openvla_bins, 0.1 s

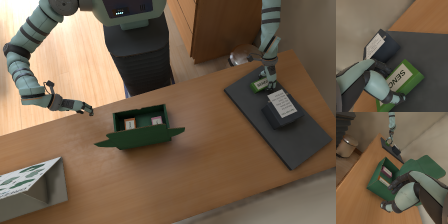R -339 1 896, 19 39 90, 98 1 -21, 29, tips 13 18 105, 18 60 105, 3 60 105. L 457 -136 1036, 2 33 94, -43 -85 31, 45, tips 13 -10 105, 18 -67 105, 3 -67 105. Base. Camera 983, -3 -34 -94

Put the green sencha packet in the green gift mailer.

128 128 128 128 128 128 93 128 128 128 128 128 128 128 128 128 127 125 124 128 128 128 92 128 126 128 129 130 128 128 130 128 128 128 128
